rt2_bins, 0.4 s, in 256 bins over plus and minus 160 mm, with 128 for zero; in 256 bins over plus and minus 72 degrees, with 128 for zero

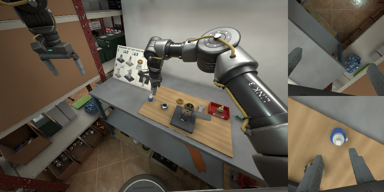R 623 -84 111, 0 0 -100, 99 13 0, 43. L 542 328 309, 0 0 -100, 0 100 0, 110. Base. Camera 132 -2 542, 72 -3 -70, -4 -100 0

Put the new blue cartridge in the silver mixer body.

0 130 136 123 128 128 128 155 128 128 128 128 128 128 0 128 128 128
